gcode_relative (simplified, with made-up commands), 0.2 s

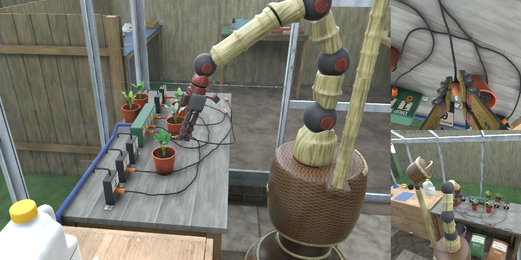R 552 155 111, 27 8 -96, -43 90 -4, 13. Base. Camera 343 1241 691, 13 -88 -45, -99 -15 0

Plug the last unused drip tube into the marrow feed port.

G91 G1 X24.6 Y-4.0 Z-9.6 A0.0 B4.1 C-7.2 S0.0
